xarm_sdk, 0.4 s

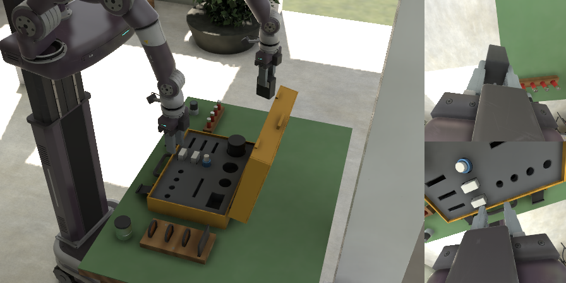R 443 -105 128, 0 0 -100, 0 -100 0, 34. L 524 362 126, 0 0 -100, -13 -99 0, 38. Base. Camera 1169 -1124 1177, -39 66 -64, 86 50 0
right.set_servo_cartesian([443.4, -104.5, 128.4, 180.0, -0.1, 0.2])
right.set_gripper_position(307)
left.set_servo_cartesian([524.4, 361.6, 125.6, -179.9, 0.0, -7.7])
left.set_gripper_position(339)
base.move(0.0, 0.0, 0.0)

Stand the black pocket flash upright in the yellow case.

right.set_servo_cartesian([444.1, -104.7, 128.1, 179.9, -0.1, 0.2])
left.set_servo_cartesian([524.8, 361.2, 125.9, -179.9, 0.0, -7.7])
left.set_gripper_position(267)
base.move(-3.8, -69.2, 7.3)
